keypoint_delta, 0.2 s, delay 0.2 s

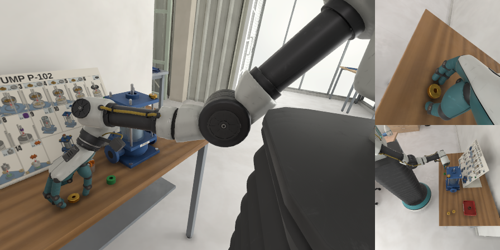R -255 420 408, 0 100 0, -71 0 -70, 42, tips 15 18 125, 24 75 125, 7 75 125, -10 40 66, -21 39 60. Base. Camera 435, 4 42 91, 99 -10 0

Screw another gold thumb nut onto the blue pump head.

R500501500483501485517501517t500513500i500488500m500488500r500500500l500500500 B500500500
